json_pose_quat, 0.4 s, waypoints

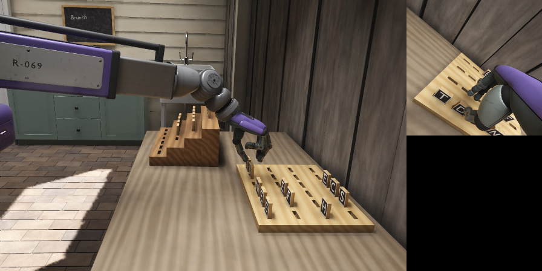R 699 284 77, 10 0 -99, 99 0 10, 21, tips 15 29 122, 24 65 123, 6 66 123, -9 31 78, -18 32 70. Base. Camera 526 -543 382, 5 96 -29, 100 -4 3
{"arm": {"position": [0.699, 0.284, 0.077], "rotation": [0.036, 0.706, 0.707, 0.037], "gripper": 0.021, "thumb": [0.015, 0.029, 0.122], "index": [0.024, 0.065, 0.123], "middle": [0.006, 0.066, 0.123], "ring": [-0.009, 0.031, 0.078], "little": [-0.018, 0.032, 0.070]}, "base": [0.000, 0.000, 0.000]}

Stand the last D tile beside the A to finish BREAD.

{"arm": {"position": [0.698, 0.284, 0.054], "rotation": [0.036, 0.705, 0.708, 0.037], "ring": [-0.009, 0.031, 0.077], "little": [-0.018, 0.033, 0.071]}}
